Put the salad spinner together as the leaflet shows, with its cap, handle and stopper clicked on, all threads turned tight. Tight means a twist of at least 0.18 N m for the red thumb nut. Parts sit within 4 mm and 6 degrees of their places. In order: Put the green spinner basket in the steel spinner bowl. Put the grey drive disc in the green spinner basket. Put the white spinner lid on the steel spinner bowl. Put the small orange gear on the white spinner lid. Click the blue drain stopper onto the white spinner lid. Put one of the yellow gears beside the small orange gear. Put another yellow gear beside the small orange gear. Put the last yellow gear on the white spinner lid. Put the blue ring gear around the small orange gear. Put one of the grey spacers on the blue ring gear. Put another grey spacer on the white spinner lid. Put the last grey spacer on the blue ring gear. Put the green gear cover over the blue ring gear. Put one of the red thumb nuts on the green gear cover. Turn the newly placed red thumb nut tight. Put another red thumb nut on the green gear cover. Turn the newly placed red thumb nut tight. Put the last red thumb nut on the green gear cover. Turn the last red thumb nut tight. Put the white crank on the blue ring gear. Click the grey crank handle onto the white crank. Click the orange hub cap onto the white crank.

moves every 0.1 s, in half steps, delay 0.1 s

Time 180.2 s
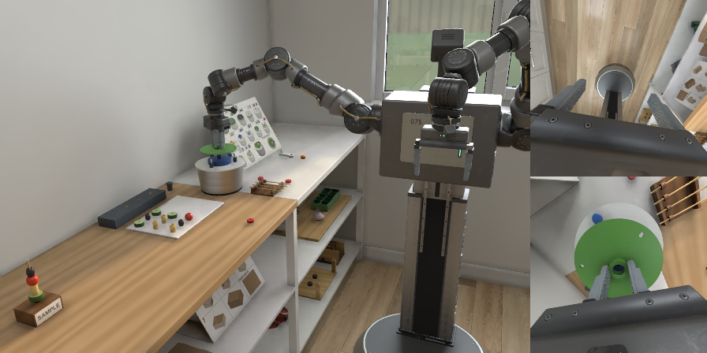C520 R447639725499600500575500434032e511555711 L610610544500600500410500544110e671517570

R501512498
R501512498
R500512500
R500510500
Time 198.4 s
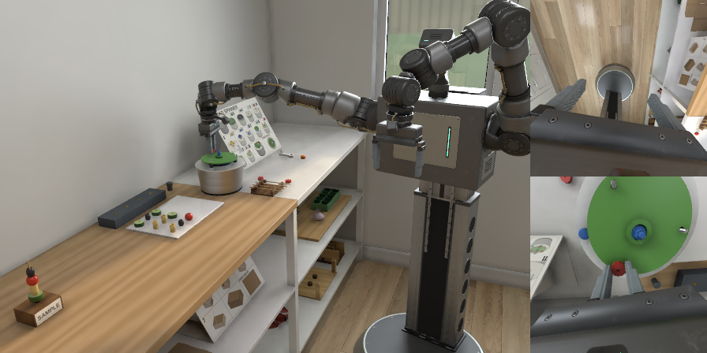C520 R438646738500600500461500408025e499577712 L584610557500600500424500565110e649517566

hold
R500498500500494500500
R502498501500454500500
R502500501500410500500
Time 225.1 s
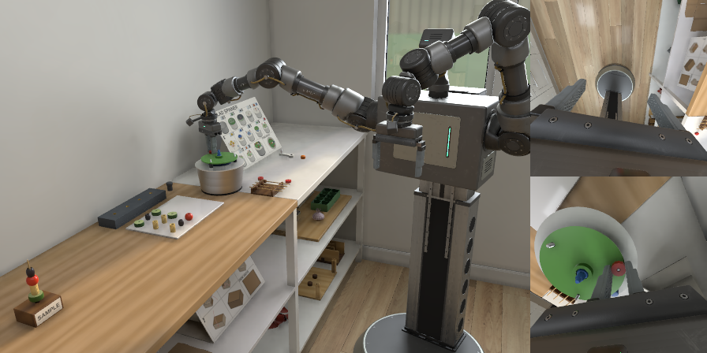C520 R438647738500600500458500591024e504562711 L584610557500600500424500565110e649517566

R500500500500622500500
R500500500500622500500
R500500500500622500500
R500500500500622500500
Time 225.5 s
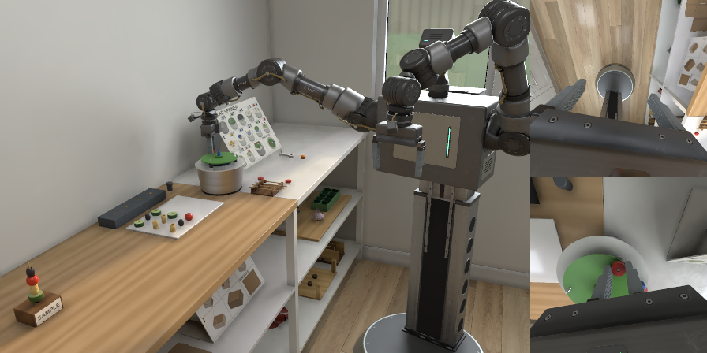C520 R438647738500600500537500593024e505561713 L584610557500600500424500565110e649517566

R500500500500616500510
R501500498500578500500
hold
R500500500500506500500
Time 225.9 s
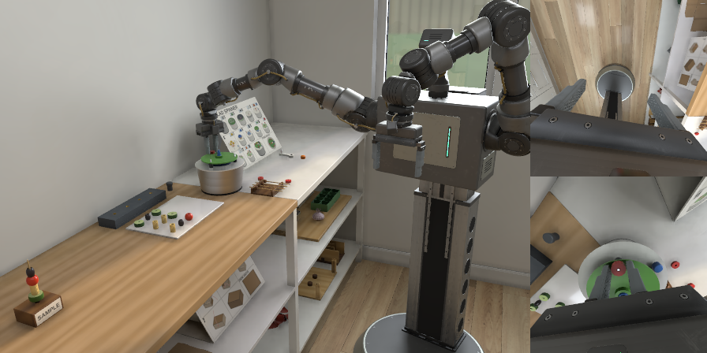C520 R438647738500600500580500560034e505563714 L584610557500600500424500565110e649517566

R500498500500494500500
R500498500500458500500
R500498500500418500500
R500500500500392500500
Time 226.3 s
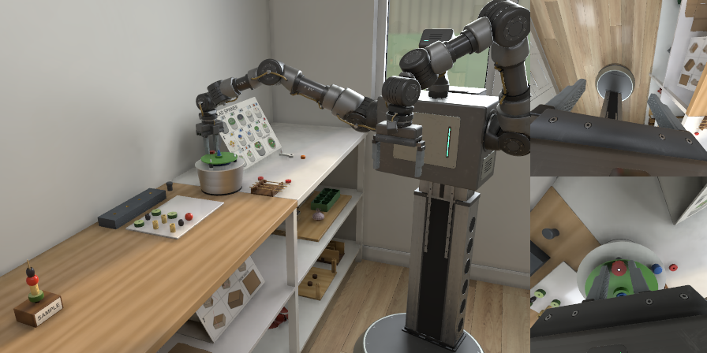C520 R438647738500600500563500578034e505562714 L584610557500600500424500565110e649517566

R501500498500386500500
R501500498500386500500
R500500500500386500500
R500500500500388500500
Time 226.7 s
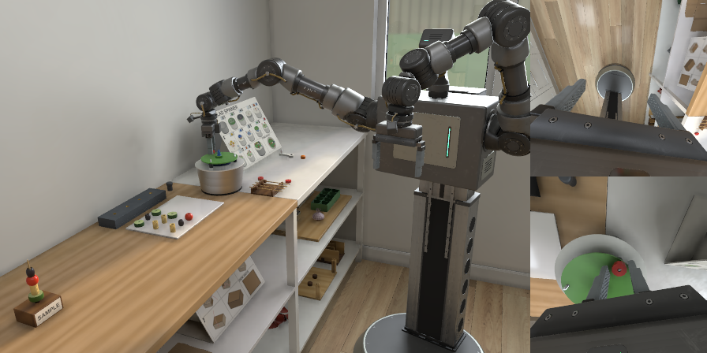C520 R438647738500600500491500600034e505561712 L584610557500600500424500565110e649517566

R502500501500388500500
R502498501499388502500
R502498501499388502500
R500498500500388500500
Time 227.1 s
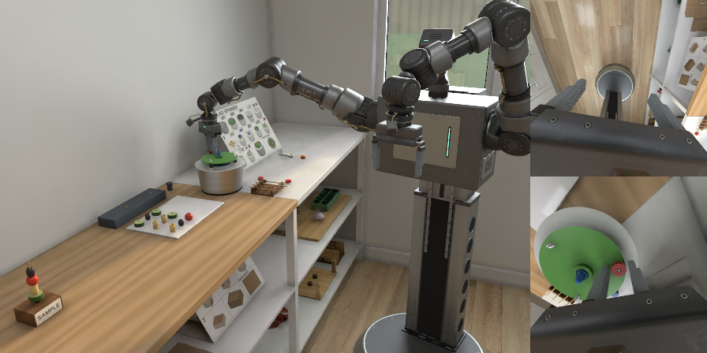C520 R438647738500600500425500566034e504562710 L584610557500600500424500565110e649517566

R500500500500388500500
R500500500500388500500
R500500500498394499500
R500500500498430499500
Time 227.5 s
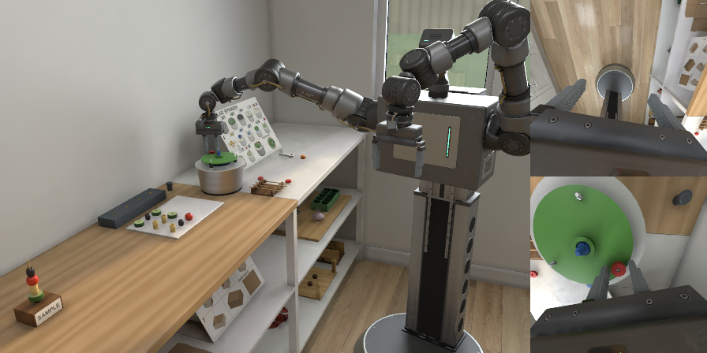C520 R438647738500600500400500498034e502565710 L584610557500600500424500565110e649517566

R502500501500470500500
R501500498500494500500
hold
hold
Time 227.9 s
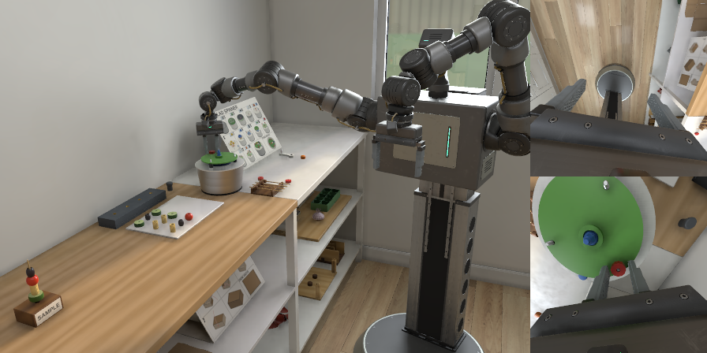C520 R438647738500600500401500484034e502566710 L584610557500600500424500565110e649517566

hold
R500500500500502500466
hold
hold
hold
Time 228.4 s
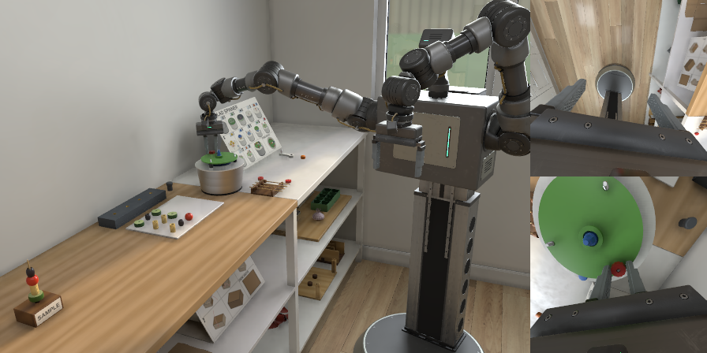C520 R438647738500600500401500485024e502567710 L584610557500600500424500565110e649517566

R500504500
R500508500
R502514501
R502516501
